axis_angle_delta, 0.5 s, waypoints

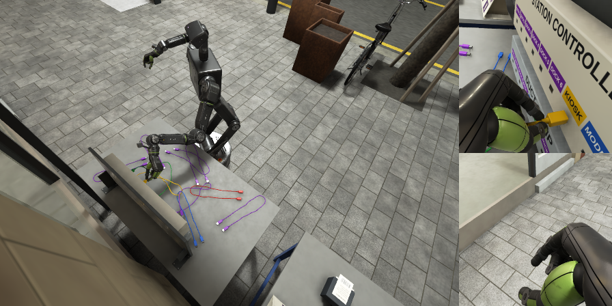R 396 -449 184, 40 46 -79, 75 -67 -1, 18, tips 15 23 125, 15 69 125, 6 44 74, -10 40 66, -21 39 60. L 538 641 203, 63 37 -68, 50 -86 0, 0, tips 16 -39 123, 17 -55 125, 7 -44 71, -10 -40 63, -21 -39 56. Base. Camera 373 1298 1310, -25 -51 -82, -94 34 8

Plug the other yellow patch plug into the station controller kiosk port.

right position: -0.2 -0.1 0.0; rotation: 0.28 -0.96 0.00 0.1; gripper: 1.8; thumb: 0.0 0.0 -0.1; index: 0.0 0.0 0.0; middle: 0.0 0.0 -0.1; little: 0.1 0.0 0.0
left position: 1.3 0.1 0.2; rotation: 0.15 -0.97 0.21 0.6; thumb: 0.1 -1.2 -0.4; index: 0.2 1.5 -0.6; middle: 0.0 0.0 -0.6; ring: 0.0 0.0 -0.4; little: 0.0 0.0 -0.4
base: 0.0 0.0 0.1
